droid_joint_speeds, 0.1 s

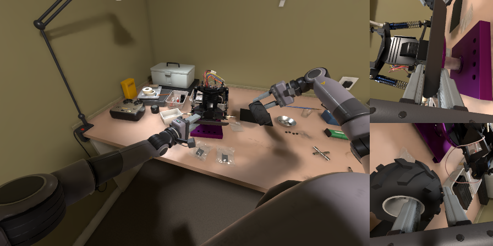R joints 30 71 -3 62 -81 82 -142, 482 -591 139, 59 39 -70, 64 30 71, 39. L joints 75 -15 -106 47 -104 -17 -80, 528 -279 112, 37 -93 -3, 0 4 -100, 26. Torso joints 272. Camera 136 -37 450, 71 -34 -61, -43 -90 0

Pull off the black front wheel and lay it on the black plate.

[1.03, -0.27, -0.74, -0.44, -0.87, 0.24, -0.34, 0.68, 0.00, 0.00, 0.01, 0.01, 0.00, 0.00, -0.01, 0.83, 0.000]
